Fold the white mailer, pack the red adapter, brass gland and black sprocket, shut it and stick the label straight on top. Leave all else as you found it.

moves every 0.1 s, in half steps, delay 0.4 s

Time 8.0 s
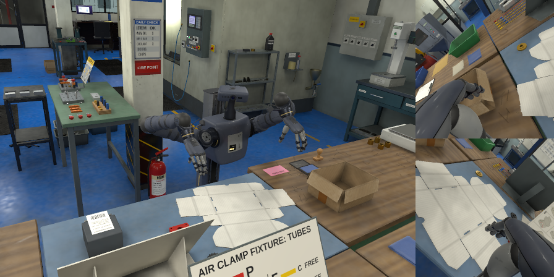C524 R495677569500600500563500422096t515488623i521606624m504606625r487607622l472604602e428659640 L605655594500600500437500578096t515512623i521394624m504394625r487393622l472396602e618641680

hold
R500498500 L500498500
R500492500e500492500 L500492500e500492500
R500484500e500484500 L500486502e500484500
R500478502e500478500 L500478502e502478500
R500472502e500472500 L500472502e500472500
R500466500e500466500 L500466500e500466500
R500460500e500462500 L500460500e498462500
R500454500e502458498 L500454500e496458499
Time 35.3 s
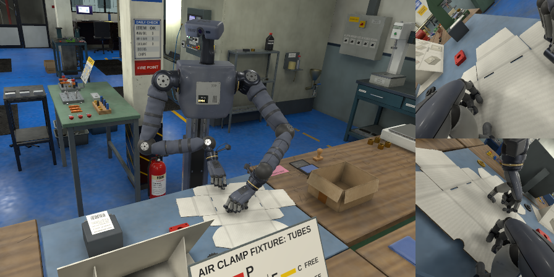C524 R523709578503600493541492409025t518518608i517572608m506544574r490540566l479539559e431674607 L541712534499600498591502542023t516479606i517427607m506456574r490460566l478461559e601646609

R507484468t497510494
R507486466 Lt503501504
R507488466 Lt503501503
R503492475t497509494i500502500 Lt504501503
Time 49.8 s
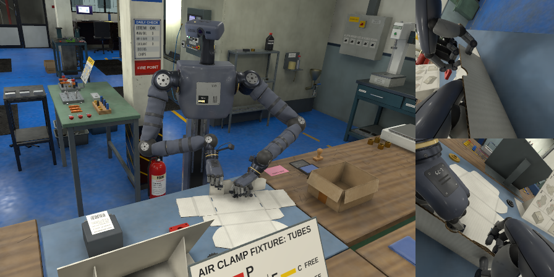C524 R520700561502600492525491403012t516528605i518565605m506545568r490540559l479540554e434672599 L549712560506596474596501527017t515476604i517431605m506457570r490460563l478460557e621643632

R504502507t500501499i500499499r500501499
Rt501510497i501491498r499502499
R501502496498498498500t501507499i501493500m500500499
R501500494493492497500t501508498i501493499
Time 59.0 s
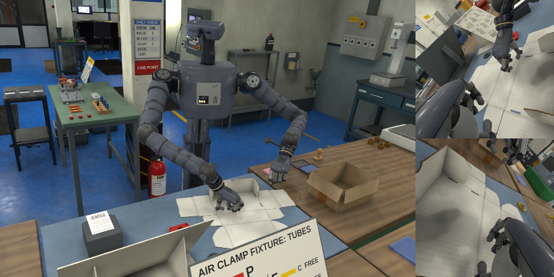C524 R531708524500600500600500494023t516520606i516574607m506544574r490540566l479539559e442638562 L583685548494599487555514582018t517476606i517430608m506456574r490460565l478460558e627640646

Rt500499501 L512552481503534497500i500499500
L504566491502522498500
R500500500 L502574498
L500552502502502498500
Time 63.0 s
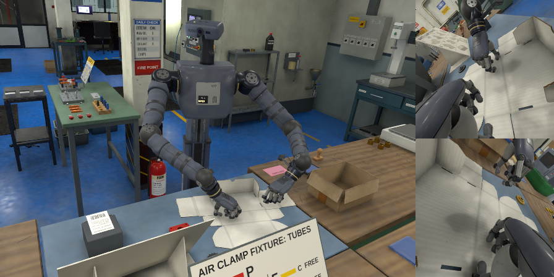C524 R530712523501600499600499493023t516520606i517572607m506543574r490540566l479539560e443639563 L581698534488599494584513553027t516482606i516424608m506456574r490460566l479461559e614646624

L496546493
L474530485500500500500
L461514482498500498500
Ri498510504 L464488483496500499500
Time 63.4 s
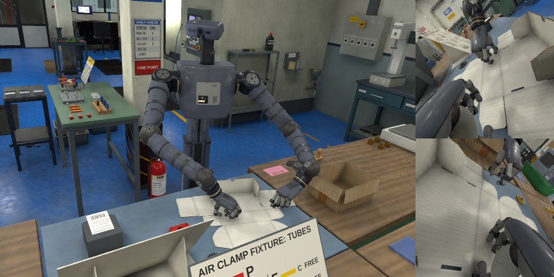C524 R530712523501600499600499493023t516520606i517572607m506543574r490540566l479539560e443639563 L587707536483598493583518552029t516484607i516423608m506456574r490460566l479461559e612649625

Ri498511504 L468464486496500499500t501497499i501503500
Rt500499503 L468454486497502503500t501496499i501503499r500500499
L460458486497506507500i501503500
Ri497511504 L448472485496506509500i500502500e494498491
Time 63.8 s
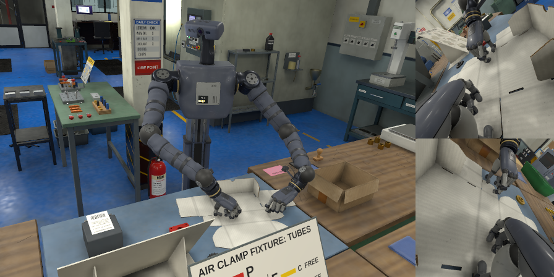C524 R530712523501600499600499493022t516521606i517573607m506543574r490540566l479539560e443639563 L580709533483598491583519552029t516484607i516423608m506456574r490460566l479461559e609651624

L441492482494504509500t500496499i500505499m500500498r500500498l500500498
L443516483494504511500t500497500i500505500m500500501r500500501l500500501
L448534485495504513500i500505500m500500501r500500501l500500501
Rt500498503 L465544487495504513500i500504501m500500501
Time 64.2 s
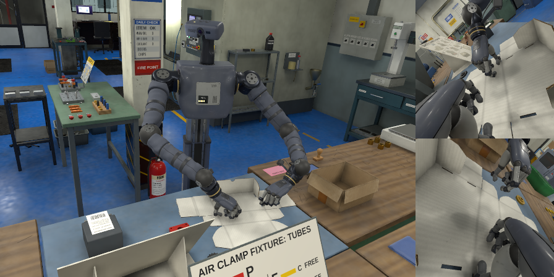C524 R530712523501600499600499493023t516521606i516574607m506543574r490540566l479539560e443639563 L571699531480597488584524549024t516480606i517426608m506456574r490460566l479461559e610650623

R498528500t498495503i497513504 L479546490494502511500t501497500
R494506499502500500500i497513504 L492548491496500509500t501497500i500502500
R487482497502500498500t499495503i497512504 L499544494t501496500
R466474487501500494500t501499500i499506502 L502528498t500499500i501503499r500500499l500500499
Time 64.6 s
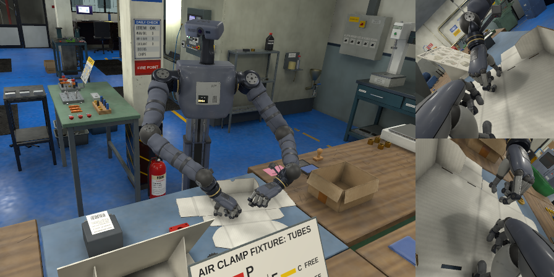C524 R530712523501600499600499493023t517521606i516574607m506543574r490540566l479539560e443639563 L559704529471594484583533545018t516477606i517432608m506456574r490460566l479461560e603655621

R444476475499500494500t501507497i501490498m500500498r500501498l500500499 L498528502t498495499i501507498m500500497r500500497l500500498
R417486466501500494500t502513495i503483495m500500497r500500497l501500497 L496526501500502502500t499492498i502510496l501500497
R408490462501500494500t500502498i501492497m499500500r499500500l501500500 Lt499499501i499498501m500500501r500500501l501500501
R426506469501500496500t500498500i500498499m500500501l500500501e453498512 Lm500500502
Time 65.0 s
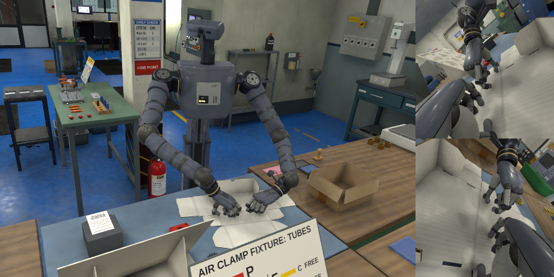C524 R525707522504600499600496493032t516517609i514586611m506543574r490540566l479539560e438638563 L559709528468593482582536545013t519473606i518435607m506456574r490460566l478461559e599657620

R457518479501500496500t499494501i500499500r500500502 L494524499t499502502l500500502
R481518488t500501500i501493498m500500499r500501499l500500499 Lm500500501
R496510493t500499500i500498499m500500501r501500500l501500500 Lt498501501
Rt501500500i500501500
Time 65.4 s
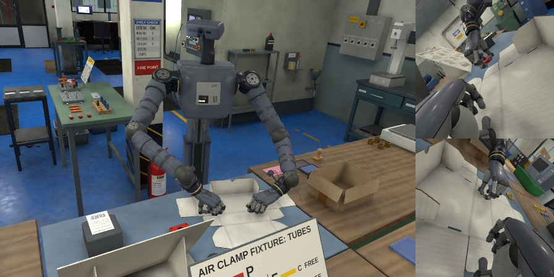C524 R509706516508600499599492493021t516523606i516574608m506543573r490540565l479539559e425638565 L558709528469593483582536544010t518471606i518436607m506457574r490460566l479461559e600657620

Rm500500501r500500501l500500501 Lt498502501
hold
hold
R503504493
